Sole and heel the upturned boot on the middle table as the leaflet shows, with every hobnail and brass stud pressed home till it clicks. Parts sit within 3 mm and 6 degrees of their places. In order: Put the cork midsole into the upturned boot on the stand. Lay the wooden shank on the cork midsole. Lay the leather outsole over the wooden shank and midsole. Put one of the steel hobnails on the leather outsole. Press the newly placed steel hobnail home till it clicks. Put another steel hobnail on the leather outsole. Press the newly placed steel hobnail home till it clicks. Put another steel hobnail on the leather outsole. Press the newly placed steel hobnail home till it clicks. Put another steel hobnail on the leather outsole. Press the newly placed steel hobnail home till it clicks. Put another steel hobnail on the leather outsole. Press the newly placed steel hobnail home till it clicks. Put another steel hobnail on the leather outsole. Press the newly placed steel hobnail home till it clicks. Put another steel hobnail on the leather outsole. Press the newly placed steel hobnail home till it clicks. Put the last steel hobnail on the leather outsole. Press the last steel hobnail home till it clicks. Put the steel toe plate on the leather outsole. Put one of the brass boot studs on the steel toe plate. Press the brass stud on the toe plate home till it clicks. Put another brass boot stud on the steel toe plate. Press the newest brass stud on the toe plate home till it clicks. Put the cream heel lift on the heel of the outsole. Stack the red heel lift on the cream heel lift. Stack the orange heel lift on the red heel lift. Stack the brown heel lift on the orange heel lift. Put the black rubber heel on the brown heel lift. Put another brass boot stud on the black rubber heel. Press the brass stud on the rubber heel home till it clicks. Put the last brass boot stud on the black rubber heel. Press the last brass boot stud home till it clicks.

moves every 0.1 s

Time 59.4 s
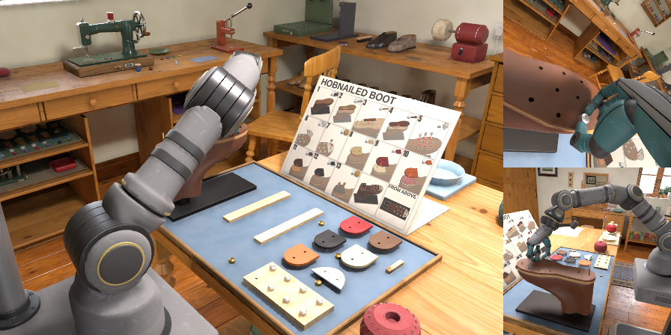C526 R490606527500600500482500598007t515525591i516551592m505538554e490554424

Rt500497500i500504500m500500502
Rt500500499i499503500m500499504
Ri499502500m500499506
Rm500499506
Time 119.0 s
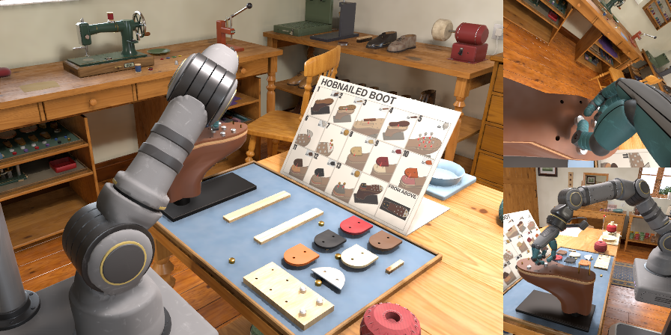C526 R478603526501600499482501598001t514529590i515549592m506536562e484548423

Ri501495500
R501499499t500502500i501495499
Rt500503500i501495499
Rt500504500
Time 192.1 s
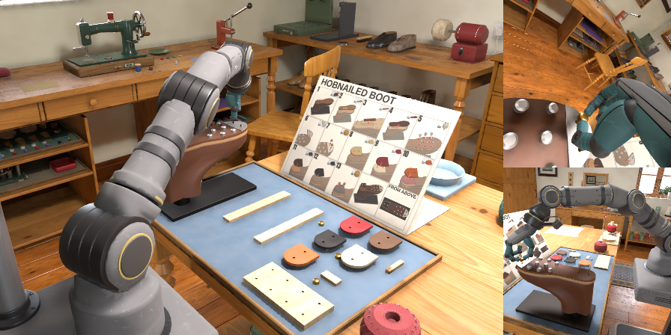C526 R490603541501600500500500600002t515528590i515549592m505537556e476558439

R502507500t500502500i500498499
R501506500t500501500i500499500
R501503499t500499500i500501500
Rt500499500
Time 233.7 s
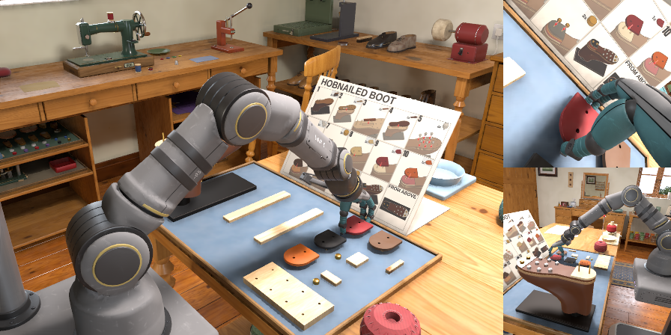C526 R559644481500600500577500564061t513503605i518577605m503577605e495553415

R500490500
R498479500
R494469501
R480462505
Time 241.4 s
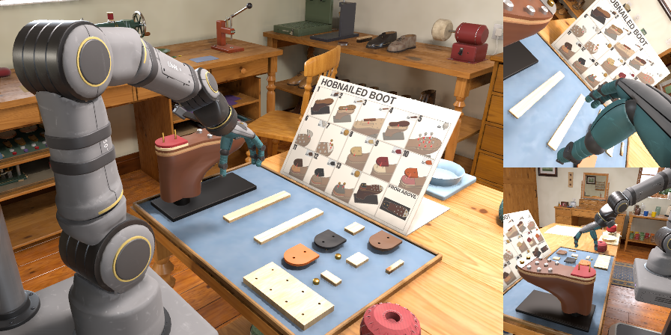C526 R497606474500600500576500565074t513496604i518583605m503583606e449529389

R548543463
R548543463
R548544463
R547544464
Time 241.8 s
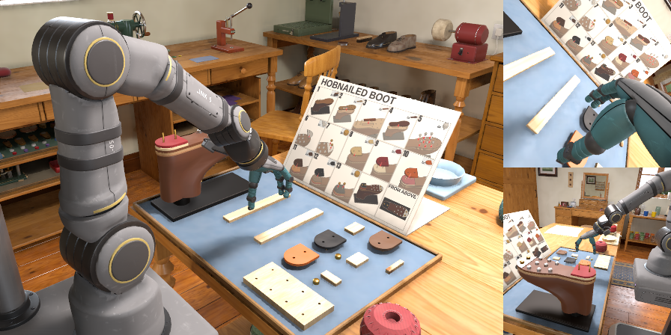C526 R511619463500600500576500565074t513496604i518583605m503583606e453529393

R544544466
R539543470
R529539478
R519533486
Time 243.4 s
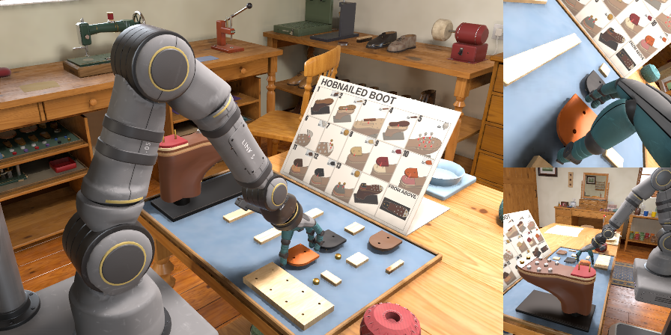C526 R526643452500600500576500565074t513496604i518583605m503583606e471534404

hold
Rt500503500i500497500m500498500
Rt500506500i500495500m500496500
Ri500495500m500496500
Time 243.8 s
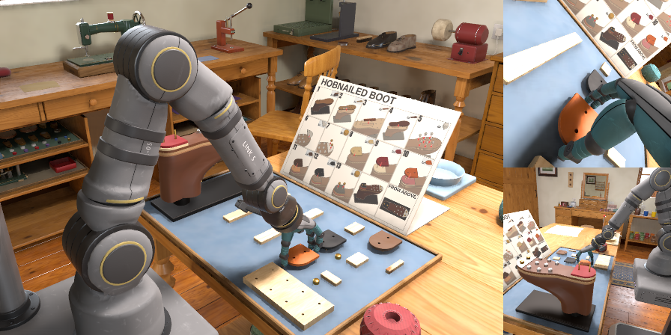C526 R526644452500600500576500565067t513500604i518579605m503580606e471534405

Rt500505500i500495500m500495500
Rt500505500i500495500m500495500
Rt500501500i500499500m500495500
Rt500502500i500499500m500500499
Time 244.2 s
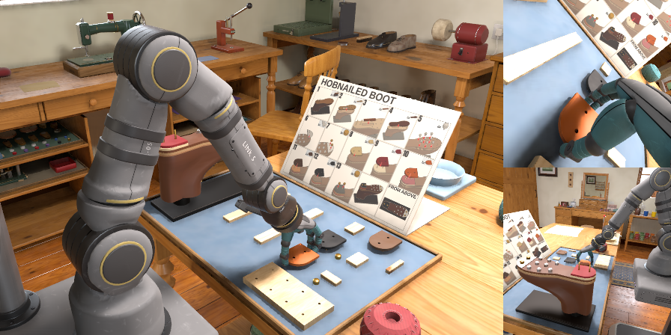C526 R526644452500600500576500565063t513501604i518577605m503576606e471534405

Rt500509501i500495501m500499500
Rt500516500i500491500m500497499
Rt500519499i500488500m500494500
hold
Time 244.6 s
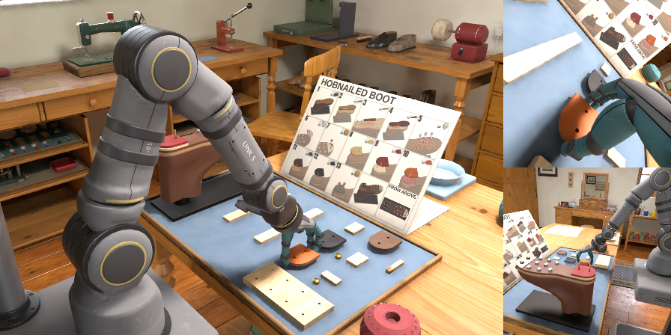C526 R526644452500600500576500565060t513503605i518576605m503577605e471534405

Ri500488500
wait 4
R500500500
hold
hold
R500500500t502517500i499488500
hold
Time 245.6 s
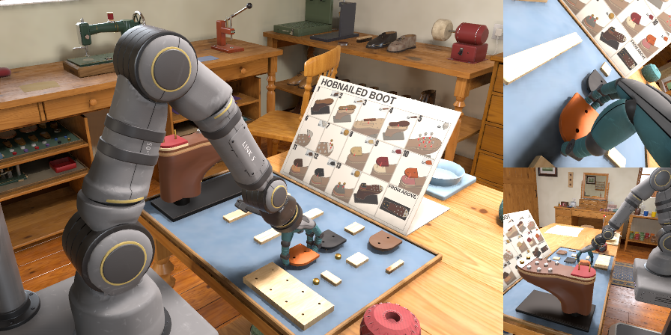C526 R526644452500600500576500565060t513503604i518576605m503577605e471534405

hold
hold
R500496500
R500491500
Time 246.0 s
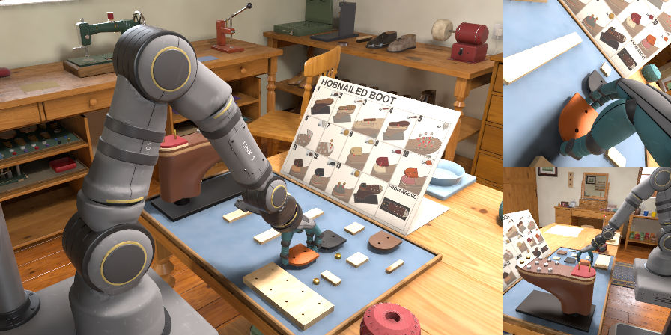C526 R525644452500600500576500565060t514503605i517576605m503577605e471534405

R499480501
R497471503
R490466508
R482465514
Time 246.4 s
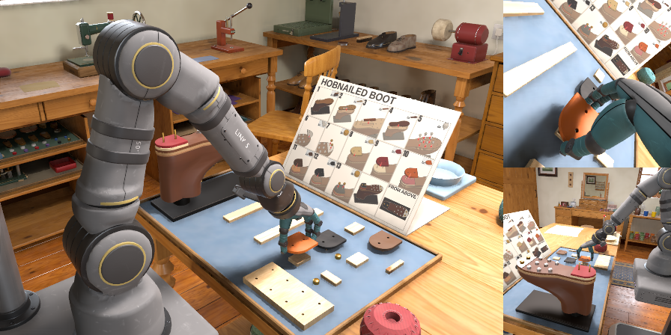C526 R524636454500600500576500565060t514503605i517576605m503577605e466532401

R473465520
R465462527
R460458531
R456456535
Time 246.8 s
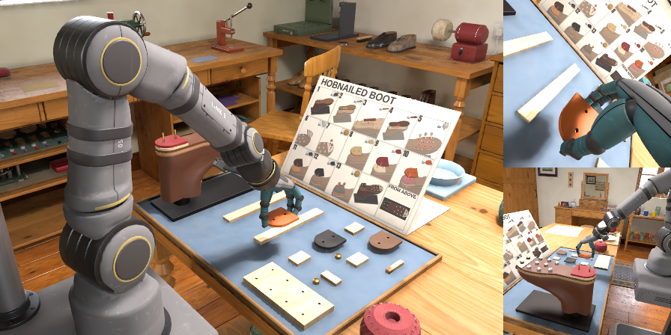C526 R513624461500600500576500565060t514503605i517576605m503577605e457530396

R454455536e484498478
R452455537
R452454537t500517499
R452454536
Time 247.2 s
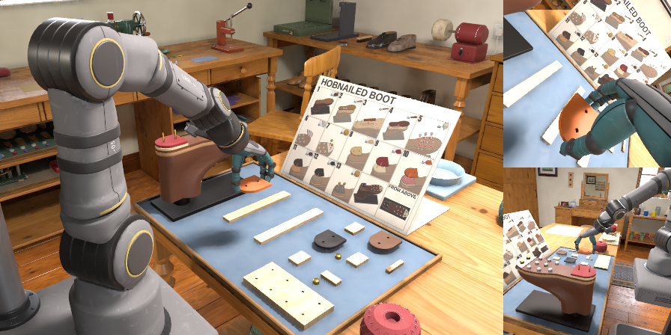C526 R499611472501600500576500564060t513503605i517576605m503577605e452529390

R452454536
R452455536
R451457537
R449462538
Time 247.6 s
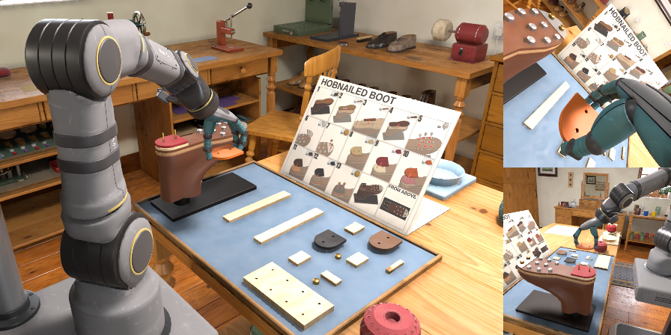C526 R484597483501600500576500564060t513503605i517576605m503577605e451529390

R446469540
R444478542
R442487544
R442495544
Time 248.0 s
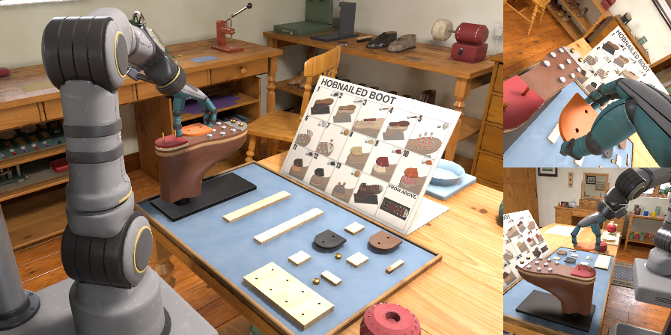C526 R467590496501600499576500564060t513503605i517576605m503577605e451530398

R446502540
R458507531
R471509521
R485507511
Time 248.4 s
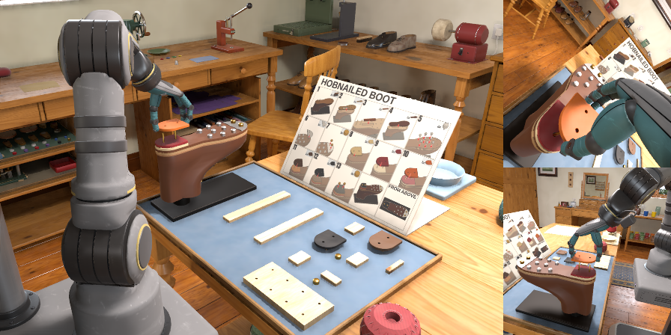C526 R454592506500600499576500564060t513503605i517576605m503577605e451532410

hold
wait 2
R501500500
hold
R501501499
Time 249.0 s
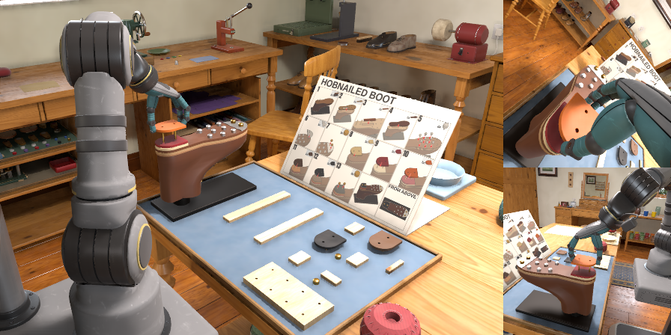C526 R453593506500600500576500565060t513503605i517576605m503577605e451533412

R502503499
R502506498501500501500
R502508498
R502511499
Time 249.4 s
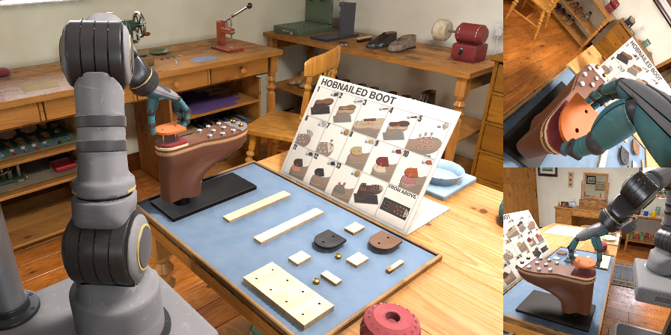C526 R453595506500600500576500565060t513503605i517576605m503577605e451533411

R501514499
R501516500
R501515500
R501512499t499510500i500493500m500496500
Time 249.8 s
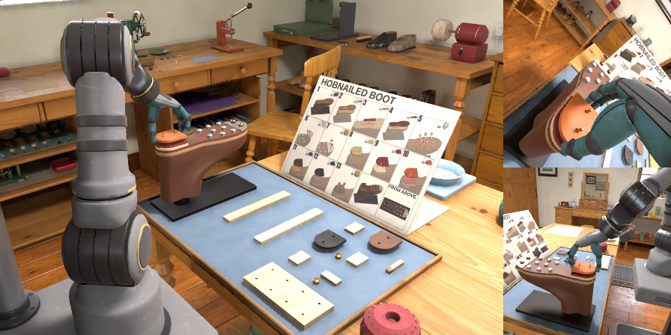C526 R453599506500600500576500565060t513503605i517576605m503577605e451533412

Rt500502500i500499500m500499500
Rt500499500i500501500m500501500
Rt501499500i500502500m500502500
Rt500498500i500502500m500502500
Rt500498500i500503500m500503500
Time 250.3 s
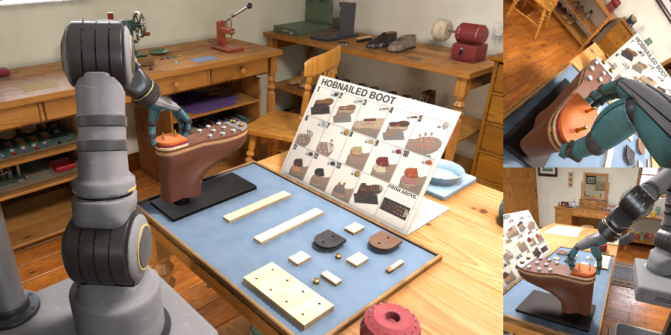C526 R453601506500600500576500565065t513501604i518578605m503579605e451533412

Rt500495500i500505500m500504500
Ri500504500
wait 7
R502499499
hold
hold
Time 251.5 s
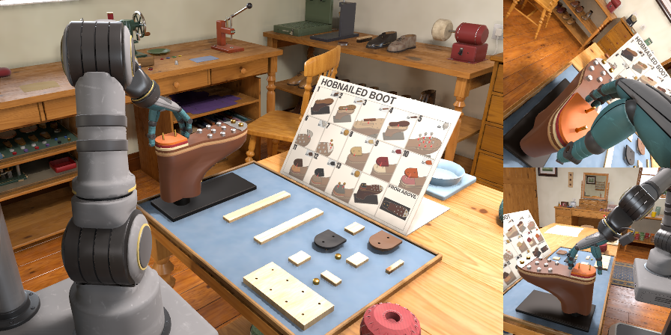C526 R453601506500600500576500565074t513496604i518583605m503582605e451533412

hold
hold
R501488500
R503478499t500501500i500499500
R515472495
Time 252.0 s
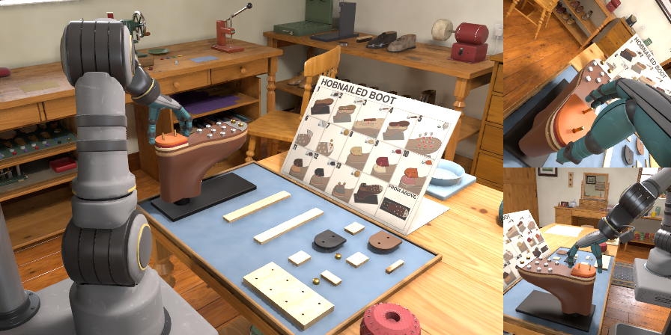C526 R453598506500600500576500565074t513496604i518583605m503582605e451533412

R531475489
R549483483
R562490479
R569495476
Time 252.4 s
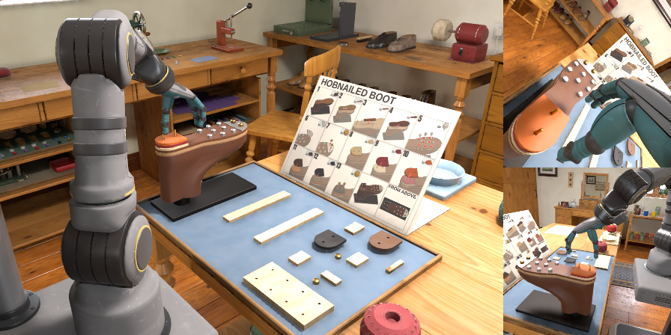C526 R465592502499600501576500565072t513497605i518582605m503582605e452531406

R573498475499500499500
R573503474
R573509474
R571517475
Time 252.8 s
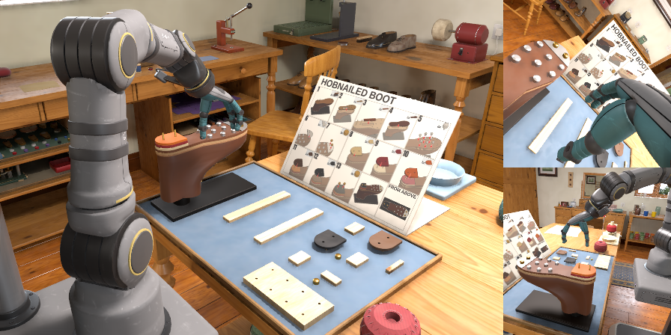C526 R486593495500600500576500565072t513497604i518582605m503582605e454530400

R570523475
R568528476
R568530476
R567531476
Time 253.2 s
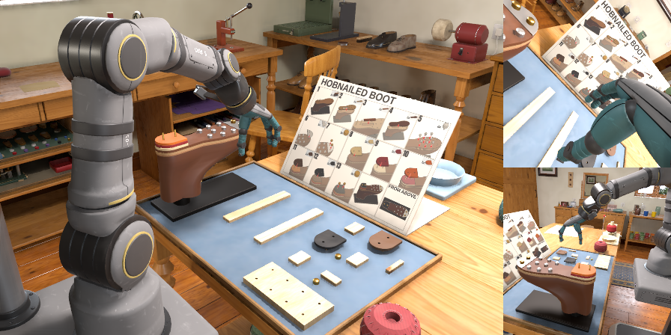C526 R507600488500600500576500565072t513497604i518582605m503582605e457530401

R567532476
R567532475
R567532476
R567532476
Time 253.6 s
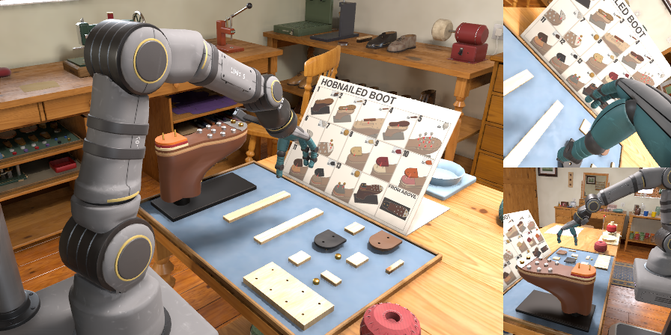C526 R527610481500600499576501565072t513497604i518582605m503582605e464532406

R567532476
R567533476
R567533476
R567533475
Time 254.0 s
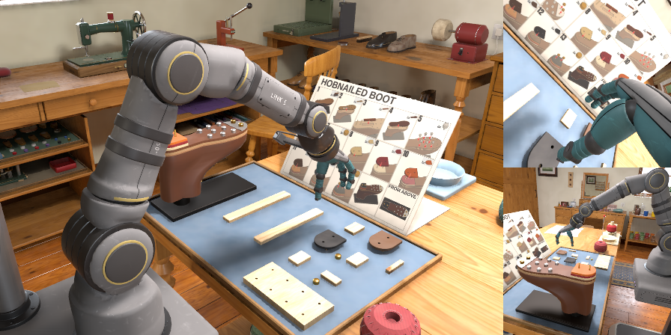C526 R547620474500600499576501565072t513497604i518582605m503582605e476537410

R566533476
R562533477
R555535480
R540534485
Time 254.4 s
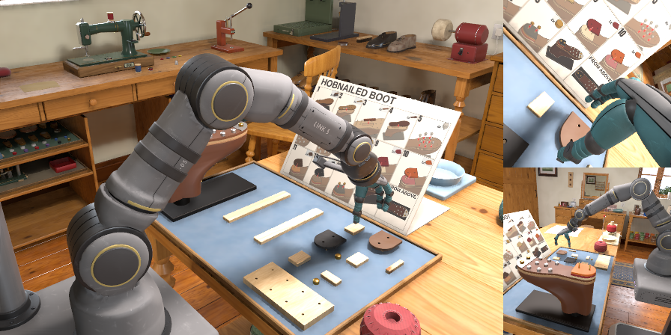C526 R566630468500600499576501565072t513497604i518582605m503582605e491546409

R525532490
R512523495
hold
hold
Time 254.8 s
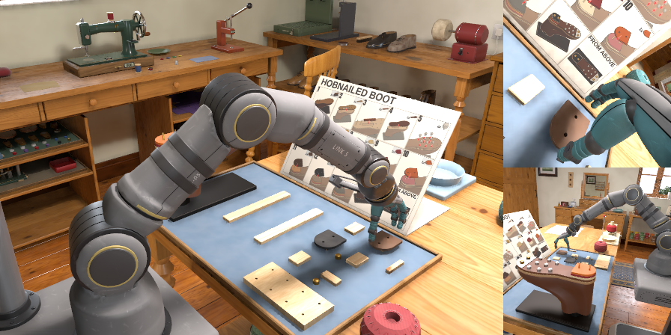C526 R572638465500600500576500565072t513497604i518582605m503582605e497552409

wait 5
R499500500
hold
hold
hold
R500505500
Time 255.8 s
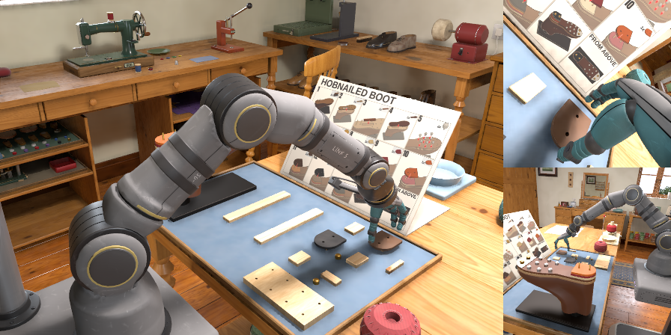C526 R572639465500600500576500565072t513497604i518582605m503582605e497552409

R500511500
R500516500
R500516500
R501511500
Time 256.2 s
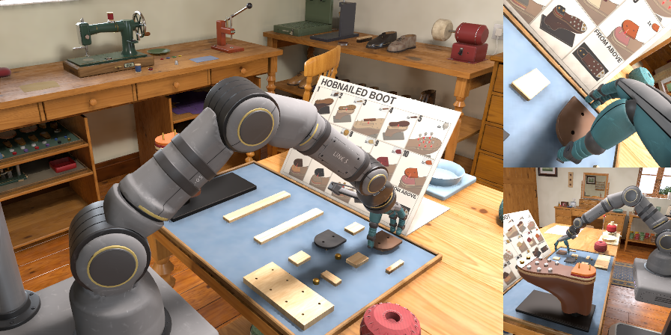C526 R572642465500600500576500565072t513497604i518582605m503582605e499553410

R501506500
hold
Rt500503500i500496500m500497500
Rt500505500i500494500m500495500
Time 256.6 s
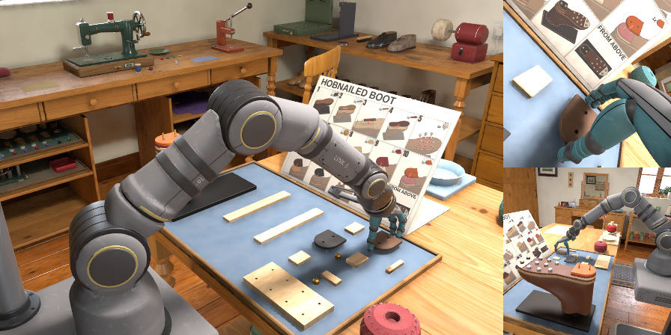C526 R572644465500600500576500565071t513497605i518581605m503582605e499554410

hold
Rt499505500i500494500m500495500
Rt499505500i500494500m500495500
Rt499500500i500499500m500495500
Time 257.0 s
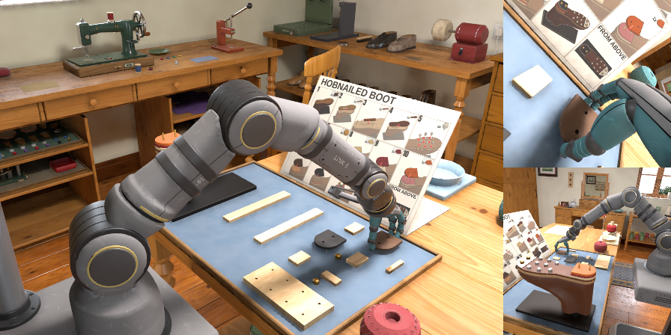C526 R572644465500600500576500565061t513502604i518575605m503576605e499554410

Rt500501500i500499500m501500500
Rt501508501i500495501m500499500
Rt501516500i500491500m500497499
Rt501520500i500488500m500495500
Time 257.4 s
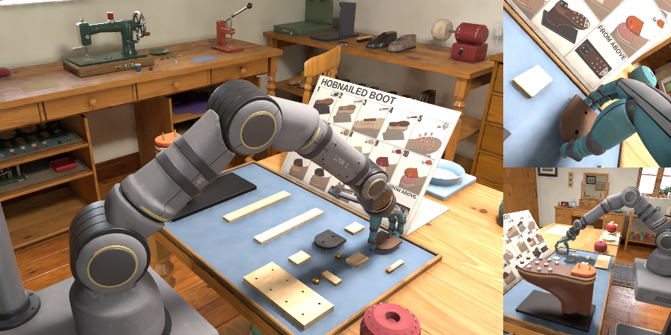C526 R572644465500600500576500565060t513503605i518575605m503575605e499554410

Rt501518499
Rm500494499
Rm500494499
hold
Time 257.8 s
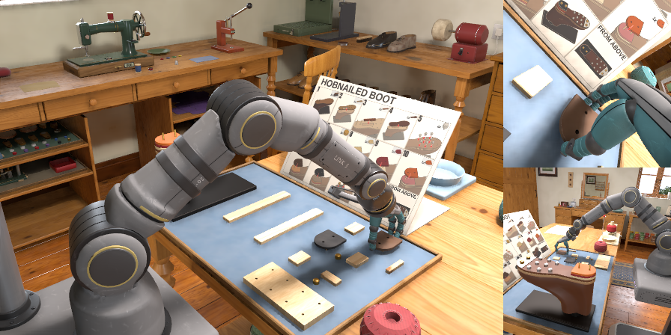C526 R572644465500600500576500565059t513503605i518574605m504575605e499554410

hold
R500496500
R499491500
R498481500
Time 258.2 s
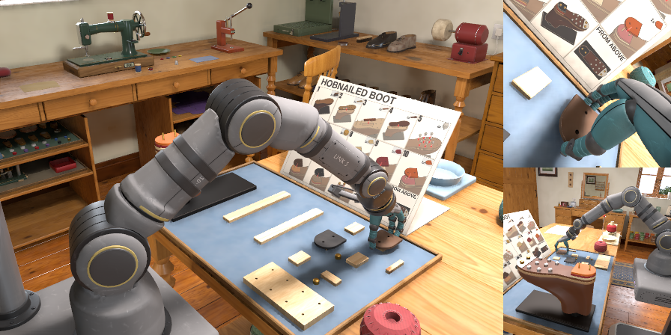C526 R572643465500600500576500565059t513503605i518574605m504575605e499554410

R495472501
R483466506
R469464511
R454465517
